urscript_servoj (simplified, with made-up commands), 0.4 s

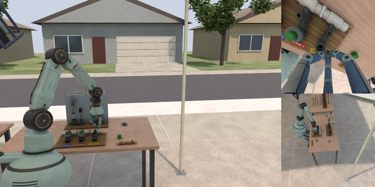R joints 45 13 122 12 38 34, 261 -282 109, -1 -1 -100, 2 -100 1, 4, tips 0 -11 147, 8 5 147, -9 5 147. Torso joints 160. Base. Camera -1206 -464 685, 97 -8 -23, -9 -100 -1
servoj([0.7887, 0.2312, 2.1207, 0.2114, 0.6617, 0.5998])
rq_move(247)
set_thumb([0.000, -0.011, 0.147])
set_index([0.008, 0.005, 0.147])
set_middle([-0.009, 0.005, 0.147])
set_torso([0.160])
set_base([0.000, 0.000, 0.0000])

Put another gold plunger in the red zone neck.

servoj([0.5453, 0.1483, 2.1954, 0.1690, 0.6444, 0.6603])
rq_move(255)
set_thumb([0.000, -0.007, 0.145])
set_index([0.003, 0.002, 0.144])
set_middle([-0.003, 0.002, 0.144])
set_base([0.000, 0.000, -0.0001])
